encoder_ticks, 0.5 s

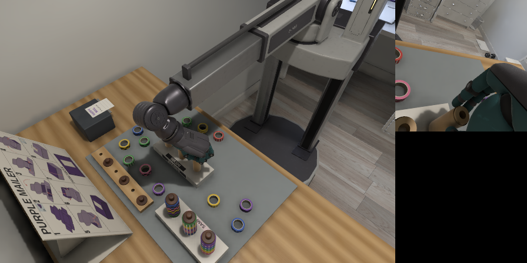R joints 6 88 276 27 -113 -130, 719 -4 111, 0 0 -100, -63 77 0, 26, tips 15 27 122, 24 68 123, 6 68 123, -9 31 78, -18 32 70. Torso joints 701. Base. Camera 1087 304 805, -49 -41 -77, -62 78 -1
2118,3046,276,2360,757,567,26,15,27,122,24,68,123,6,68,123,-9,31,78,-18,32,70,701,0,0,2048

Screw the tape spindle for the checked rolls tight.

2122,3046,273,2371,768,594,16,15,31,122,24,60,122,7,63,123,-9,32,78,-17,33,71,701,0,0,2048
